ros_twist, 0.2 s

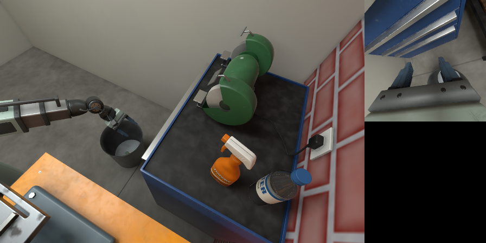R 572 -454 660, 19 -56 -80, -94 13 -31, 66. Camera 268 -871 1488, 49 20 -85, 46 -89 6

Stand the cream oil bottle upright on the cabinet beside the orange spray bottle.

twist: {linear: {x: 0.021, y: 0.128, z: -0.203}, angular: {x: 0.01, y: 0.16, z: -0.34}}
gripper: {position: 0.066}
